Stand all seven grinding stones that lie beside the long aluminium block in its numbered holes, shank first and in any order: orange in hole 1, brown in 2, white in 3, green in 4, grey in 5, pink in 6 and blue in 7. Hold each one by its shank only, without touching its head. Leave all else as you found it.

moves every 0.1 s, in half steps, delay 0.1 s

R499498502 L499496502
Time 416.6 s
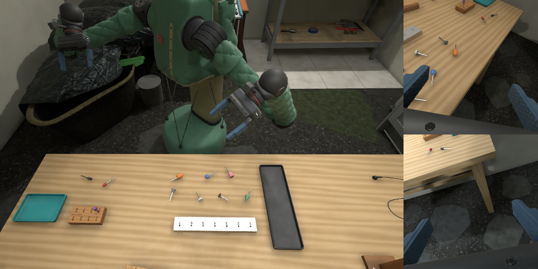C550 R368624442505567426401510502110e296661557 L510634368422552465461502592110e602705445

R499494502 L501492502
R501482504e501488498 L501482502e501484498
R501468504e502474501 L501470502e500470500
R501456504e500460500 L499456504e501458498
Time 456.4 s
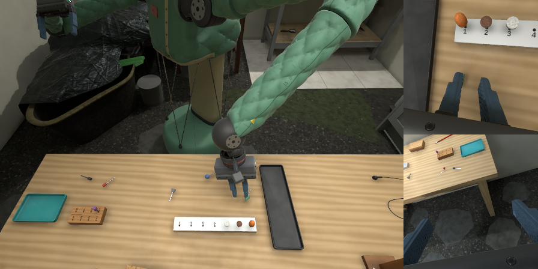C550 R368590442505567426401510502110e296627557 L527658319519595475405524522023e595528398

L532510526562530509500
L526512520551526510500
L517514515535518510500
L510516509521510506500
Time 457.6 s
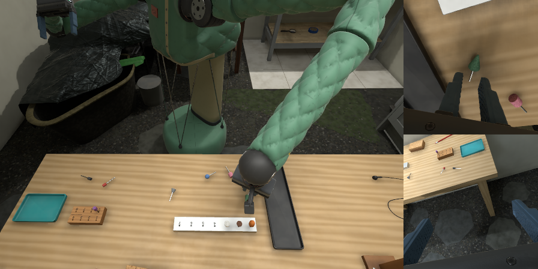C550 R368590442505567426401510502110e296627557 L534666324510598517413500550023e598540394

L499504502
hold
hold
hold
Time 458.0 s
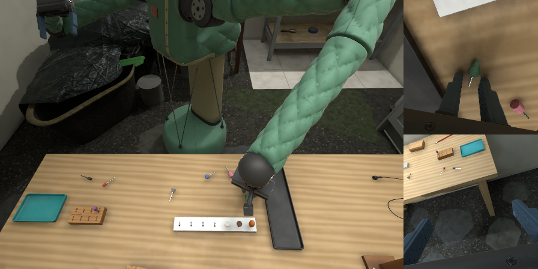C550 R368590442505567426401510502110e296627557 L534668324510598517413500550023e598541393

L501498502500500500477
hold
hold
hold
hold
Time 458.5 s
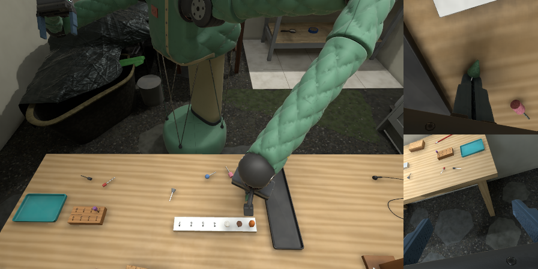C550 R368590442505567426401510502110e296627557 L534668324510598517413500550002e598542393

hold
hold
L499480502
L498464501496498501500
L484452489475492501500
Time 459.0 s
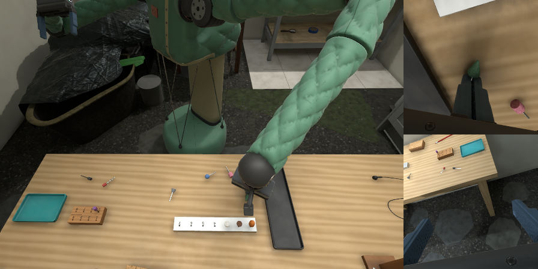C550 R368590442505567426401510502110e296627557 L534667324510598517413500550002e598541394

L471450477454486502500
L460456466439482504500
L451466459431480508500
L447478458435480511500
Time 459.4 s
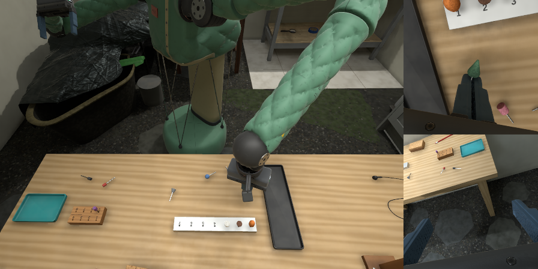C550 R368590442505567426401510502110e296627557 L529658319508599489409512540002e597531399

L446482456438482514500
L448488456441484517500
L450490457441486519500
L451494459441486519500
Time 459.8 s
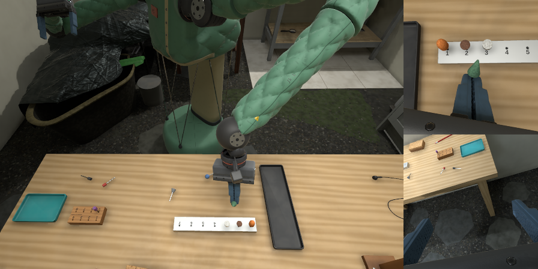C550 R368590442505567426401510502110e296627557 L518655310505586449404517520002e598532399

L453498460440488521500
L454504462440490523500
L461514468444492522500
L469522477453494518500
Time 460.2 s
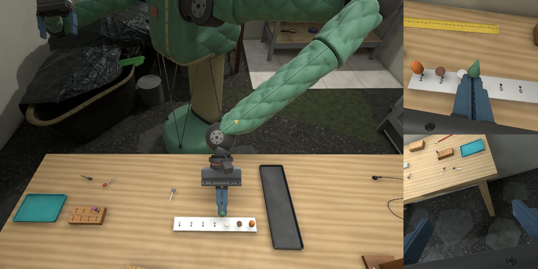C550 R368590442505567426401510502110e296627557 L508655301500558419401508506002e602552393

L482524489470496512500
L494522498
L501512502
L501506504
